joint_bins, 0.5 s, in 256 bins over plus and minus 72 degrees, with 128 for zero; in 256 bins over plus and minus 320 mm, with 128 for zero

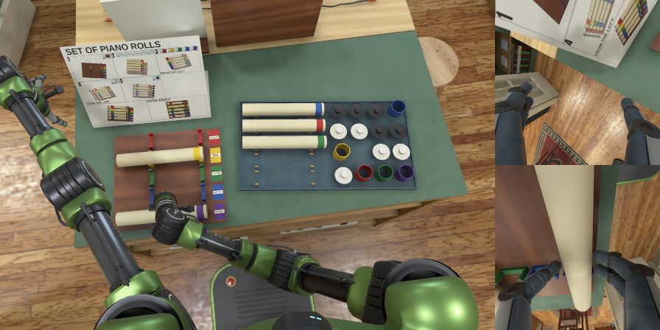R joints -63 22 90 -30 -80 -112, 383 300 47, 1 30 -95, -100 3 0, 48, tips 0 -33 145, 12 32 146, -12 32 146. L joints 31 71 27 0 -109 -15, 746 586 195, 49 8 -87, -83 -26 -49, 126, tips 0 75 145, 12 -74 147, -12 -74 147. Torso joints 608. Base. Camera 159 47 1194, 30 -3 -95, -12 -99 0

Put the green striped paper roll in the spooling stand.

135 131 147 131 111 114 88 128 130 128 128 127 128 128 127 128 128 128 128 128 128 128 255 128 128 128 128 128 128 128 128 128 128 128 128 128
